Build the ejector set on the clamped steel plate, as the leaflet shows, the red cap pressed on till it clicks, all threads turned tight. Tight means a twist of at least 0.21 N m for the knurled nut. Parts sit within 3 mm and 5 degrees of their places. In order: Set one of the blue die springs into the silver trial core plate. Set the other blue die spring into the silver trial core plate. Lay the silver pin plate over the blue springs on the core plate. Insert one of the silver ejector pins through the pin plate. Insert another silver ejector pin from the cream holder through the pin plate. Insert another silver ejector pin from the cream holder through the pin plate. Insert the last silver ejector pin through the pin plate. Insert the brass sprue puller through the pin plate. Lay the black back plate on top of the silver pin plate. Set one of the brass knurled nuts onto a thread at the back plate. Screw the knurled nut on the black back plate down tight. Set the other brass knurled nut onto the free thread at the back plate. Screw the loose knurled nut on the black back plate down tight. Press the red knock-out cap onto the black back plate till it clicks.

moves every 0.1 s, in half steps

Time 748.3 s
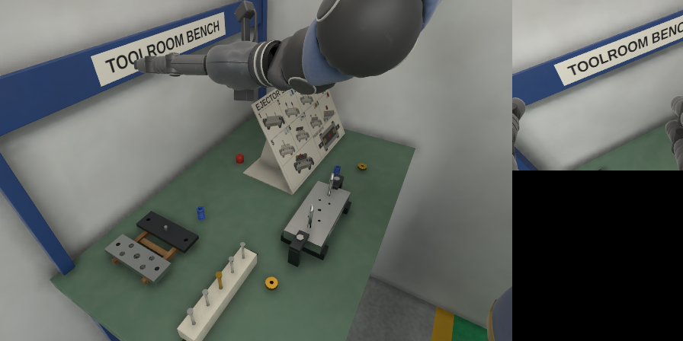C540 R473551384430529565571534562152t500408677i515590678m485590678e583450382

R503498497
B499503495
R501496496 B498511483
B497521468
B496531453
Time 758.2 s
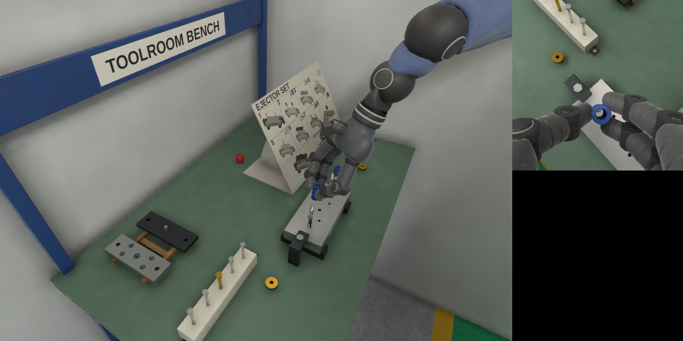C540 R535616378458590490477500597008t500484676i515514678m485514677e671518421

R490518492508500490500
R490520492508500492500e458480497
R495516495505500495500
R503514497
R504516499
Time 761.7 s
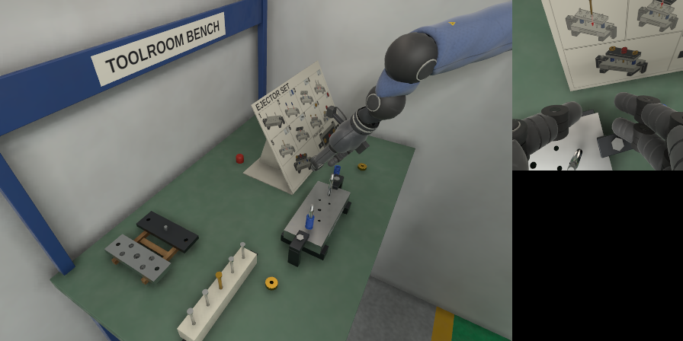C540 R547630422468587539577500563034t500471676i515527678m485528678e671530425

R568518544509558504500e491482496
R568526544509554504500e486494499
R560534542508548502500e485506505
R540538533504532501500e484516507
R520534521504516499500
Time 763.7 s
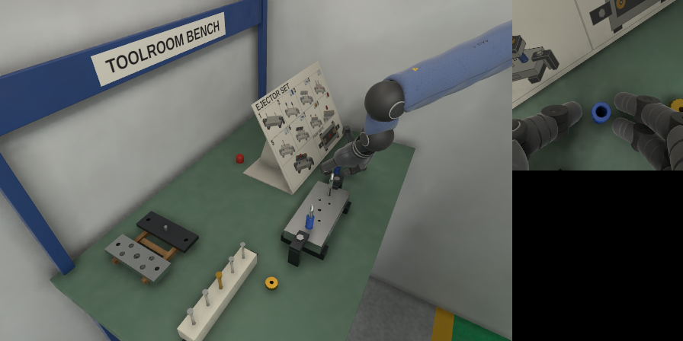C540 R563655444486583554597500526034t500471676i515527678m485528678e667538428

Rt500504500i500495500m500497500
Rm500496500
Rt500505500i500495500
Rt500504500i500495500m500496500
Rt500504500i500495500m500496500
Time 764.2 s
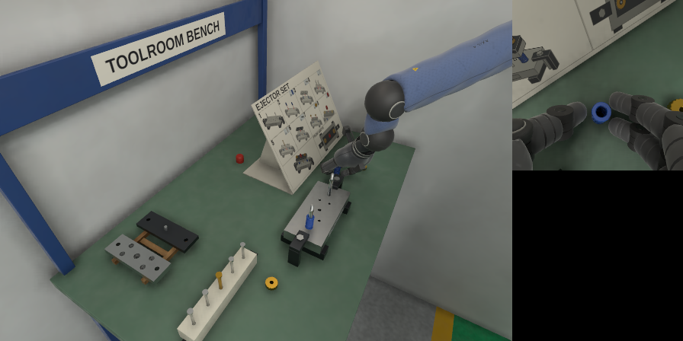C540 R563655444486583554597500526024t500477676i515522678m485524678e668538428

Rt500504500i500495500m500496500
Rt500504500i500495500m500496500
Rt500504500i500495500m500496500
Rt500504500i500494499m500496500
Rt500504500i500494499m500496500
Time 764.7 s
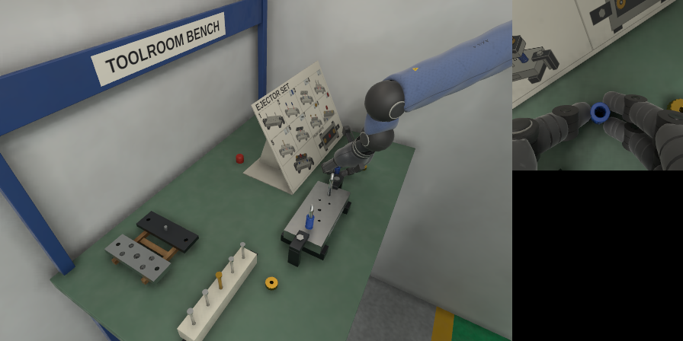C540 R563655444486583554597500526011t500482677i515515678m485517678e668538428

Rt500499500i500499500m500496500
Rt500501499i500499499m500500499
Rt500505498i500497498m500499499
Rt500508497i500494498m500497499
R500494498t500506498i500496498m500497499
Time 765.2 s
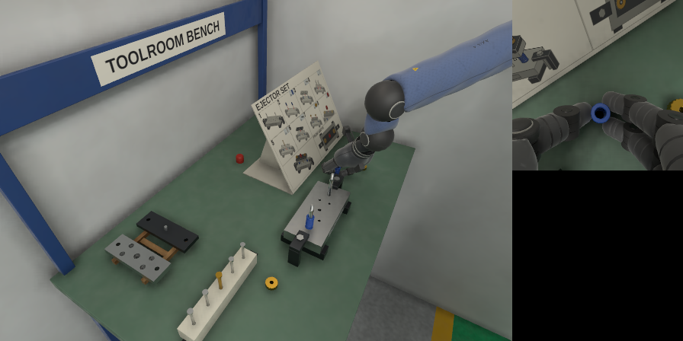C540 R563655444486583554597500526010t500483676i515514678m485517677e668538428

R499480496i500495498
R497462493
R494442480498496500500i500495499
R487426464494490499500e521472490
R483420449492484498500e517466487
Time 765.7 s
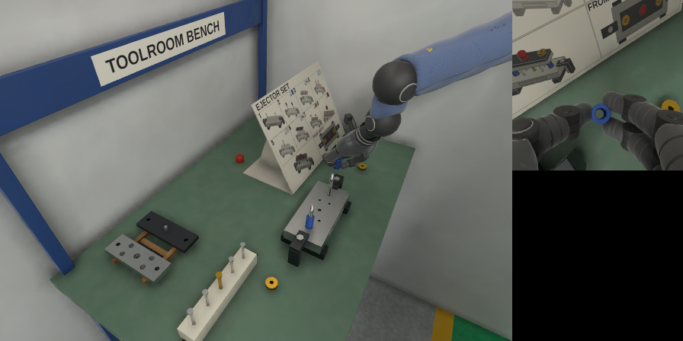C540 R561642438483584551595500532009t500484676i515514678m485516677e670533426

R478422440493480496500t500506498i500494498m500497499e513468488
R476426433493478496500m500496499e508470490
R472428430491478496500
R472430430491478494500t500506498i500493498
R473432428491478494500
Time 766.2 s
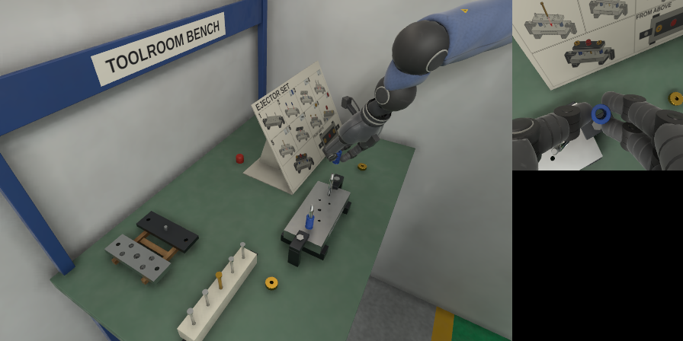C540 R554623420477589540586500550008t500484676i515513678m485515677e670523423

R473436426493480496500e490466488
R475450429495484497500e484466490
R479478446495490497500e480480496
R485504466496494499500
R494508482
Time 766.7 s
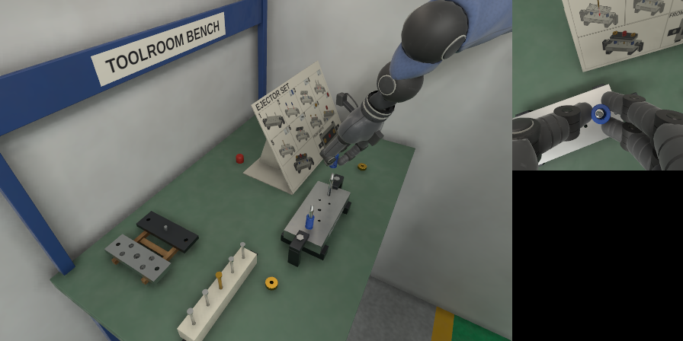C540 R548616406475591534580500560008t500484676i515513678m485515677e664515421

hold
hold
hold
hold
hold
R502510500500500498500
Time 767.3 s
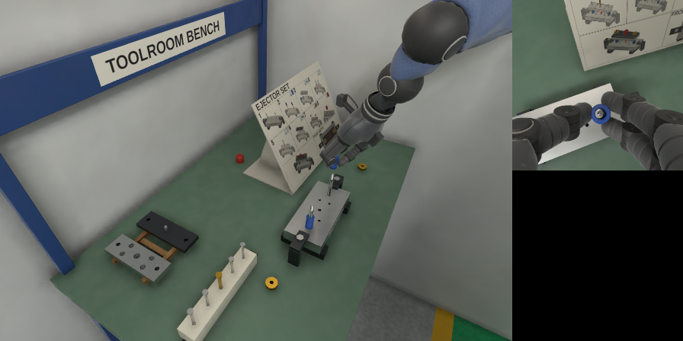C540 R548616406474591534580500560008t500484676i515513678m485515677e664515421

R506520501
R504522501500500498500
R502516498
R501514496
R501516496
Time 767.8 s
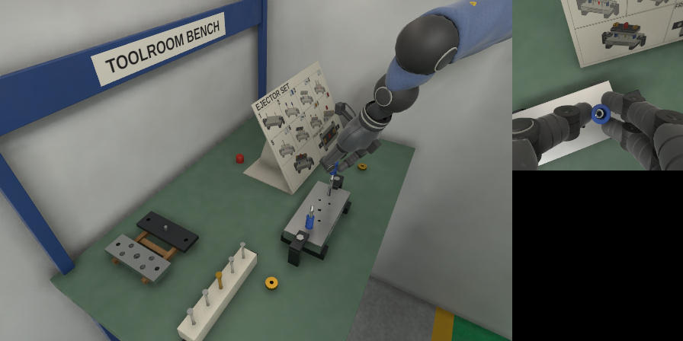C540 R549622407476591534580499560008t500484676i515513678m485515677e663518422

R501522496
R500530498e495512503
R500538498e493516505
R501544496e494526509
R501546496e494532511
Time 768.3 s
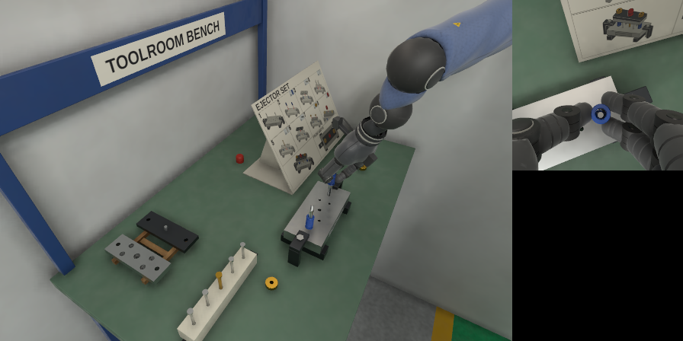C540 R549631407476591534580499559008t500484676i515513678m485515677e660521424

R501544496
R501538496
R501528496
R499512496
hold
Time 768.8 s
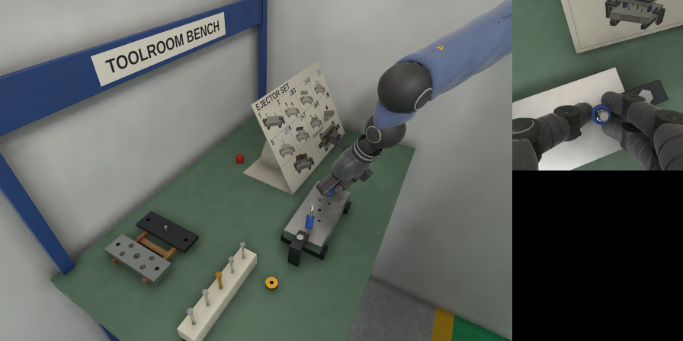C540 R549642407476591534580499560008t500484676i515513678m485515677e657526426

hold
hold
Rt500505498i500495497m500498499
Rt500502500i500498500m500499500
Rt500499500i500501500m500501500
R500494498t500498500i500502500m500502500
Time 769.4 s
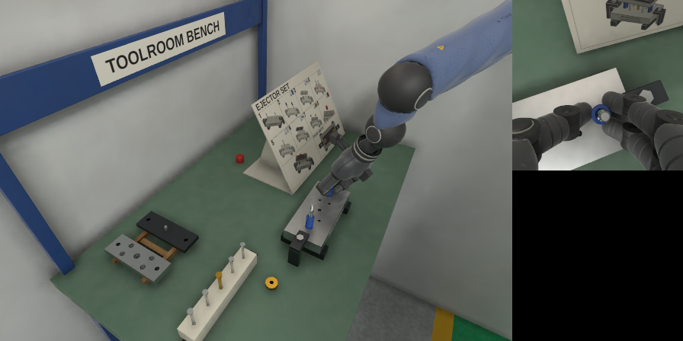C540 R549642407476591534580499560010t500483677i515514679m485516678e658526426

R500476498t500497500i500503500m500504500
R499452496t500496500i500504500m500505500
R495424495t500491500i500511500m500509500e517468487
R486410491t500493500m500506501e506454483
R453422479498496498500t500495500i500507500
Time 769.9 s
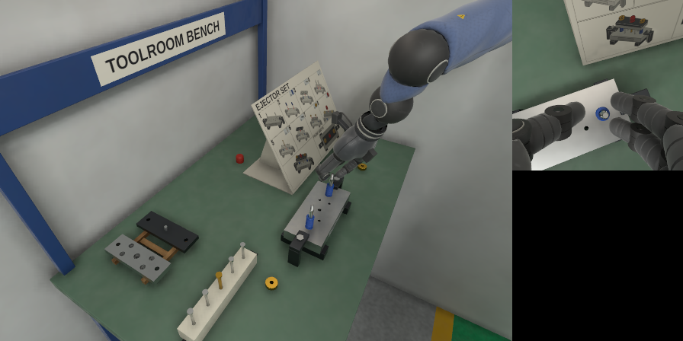C540 R546625405475591534580500560028t500474677i515525678m485525678e660519423

R423446469497494495500
R405472465493494492500
R400488461493492494500e401476484
R400498460493490496500e403484483
R403500458493490496500
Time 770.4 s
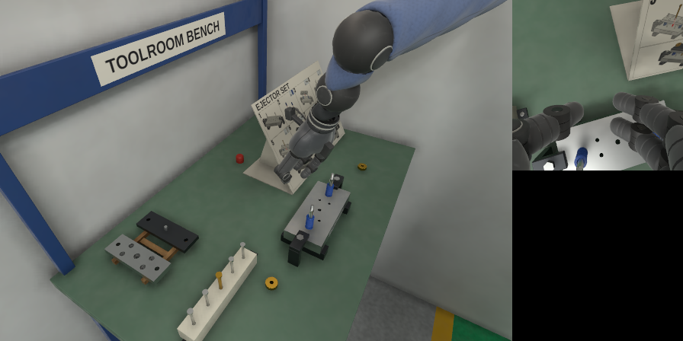C540 R520620395479594526575499566030t500473677i515526679m485525678e633509418

R402506460491490494500
R402508460491490494500
R400508460493490494500e403506476
R400508460493488494500e404504471
R402508460491488494500
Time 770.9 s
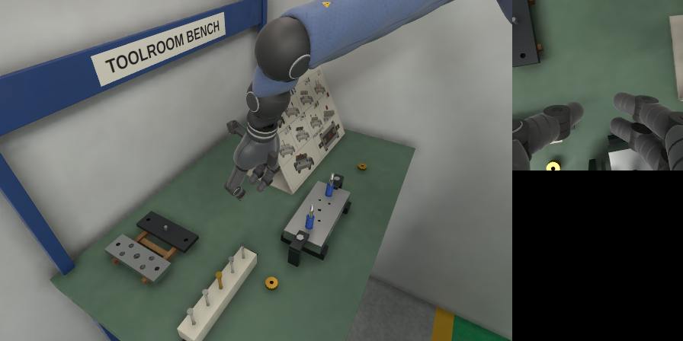C540 R492623385484597517568499573030t500473677i515526679m485525678e604509410

R402508460491490494500
R400508460493490494500
R400508460493488492500
R402508460493488492500e401516447
R400508460493490494500e402518442
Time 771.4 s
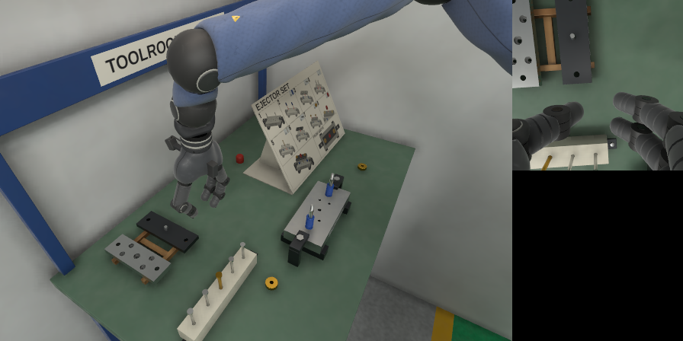C540 R464626374491599508560499580030t500473677i515526679m485525678e576513398

R400506460493490494500
R402508460495490493500
R402510460495492493500
R402514460497492495500
R408522461497492497500
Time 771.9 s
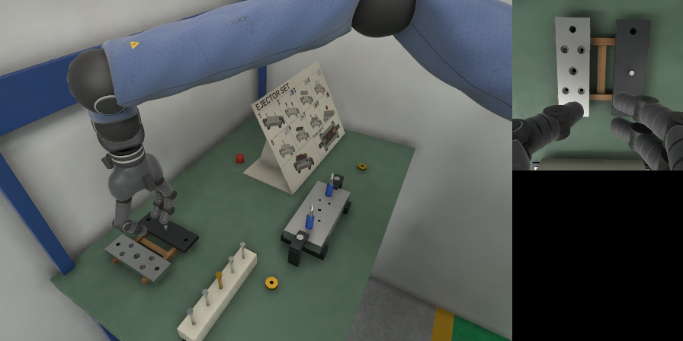C540 R437630363498600501553500585030t500473677i515526679m485525678e548520376

R418530463497494497500
R442534475498496498500
R469534485
R491520496
hold
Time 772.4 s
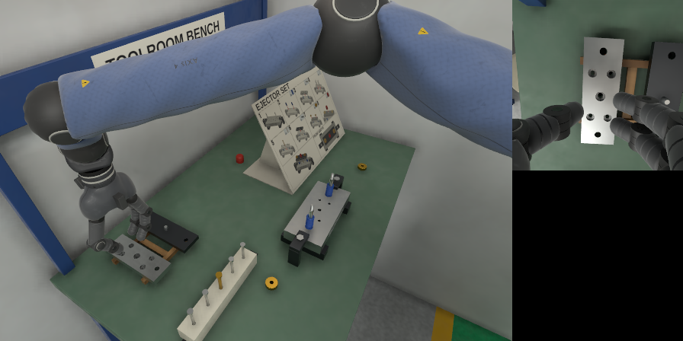C540 R426638359500600500550500586030t500473677i515526679m485525678e535529362

hold
hold
R501508496t500496500i500503500m500504500
R502520498t500488500i500512500m500512500
R504532501t500482500i500518500m500519500
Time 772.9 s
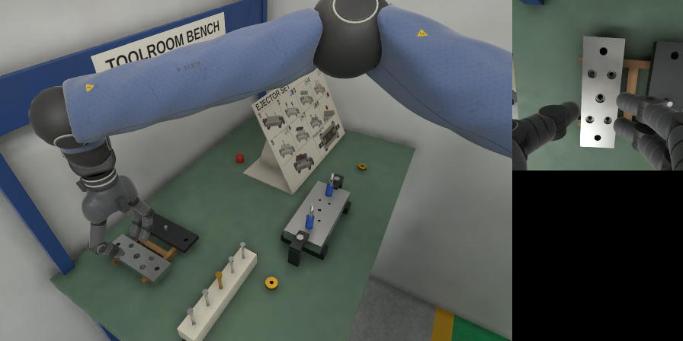C540 R426641359500600500550500586044t500466677i515533679m485532679e535530363

R504538499502498500500
R505542497i500509499
R502540498502500502500
R502534498
R503526497t500499500
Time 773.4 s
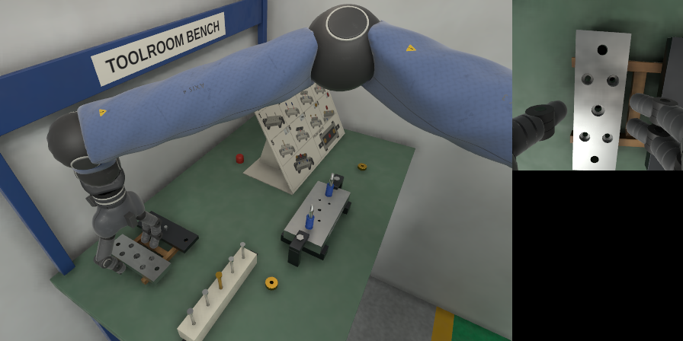C540 R426651359499600501550500587067t500455677i515544678m485544678e534537365

R500518498
R500514498
hold
hold
hold
Rt500505500i500495500m500495500
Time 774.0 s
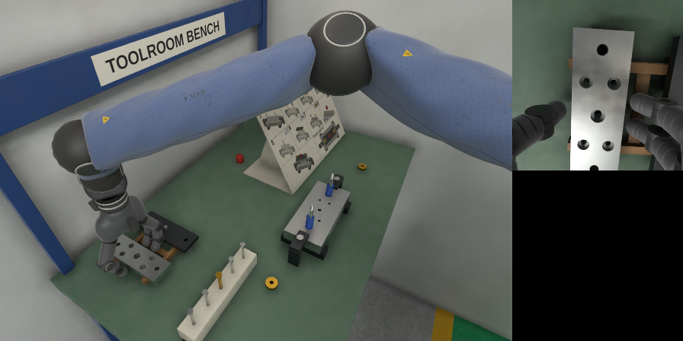C540 R426655359499600501550500587068t500454677i515545678m485544678e534539365

hold
Rt500505500i500495500m500495500
Rt500505500i500495500m500494500
Rt500505500i500495500m500494500
Rt500505500i500495500m500494500
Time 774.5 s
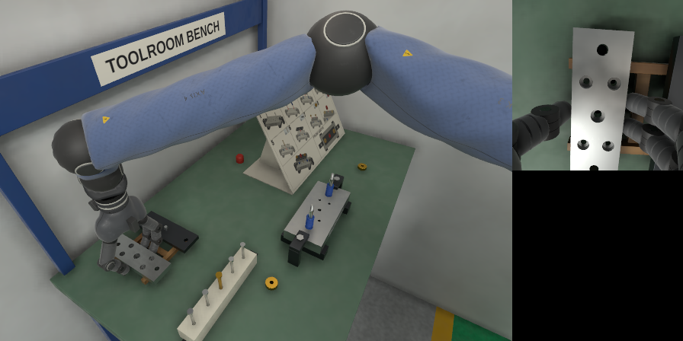C540 R426655359499600501550500587054t500461677i515538678m485538679e534539365

Rt500501500i500499500m500499499
R501498496t500512497i500492498m500490497
Rt500524493i500482496m500481495
Rt500533488i500475493m500474492
R501490496t500531489
R500476498t500532488i500475493m500473492
R510458502500502500500
R525438508500508500500t500532489
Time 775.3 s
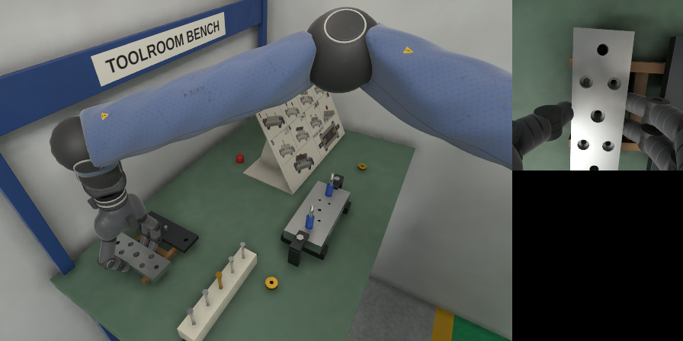C540 R427652360499600501550500586050t500464676i515536678m485536678e535536366

R548426517500516500500
R572432528500526500500
R586444535500534500500
R592456539498538498500e568466562
R590462538498540498500e568458552
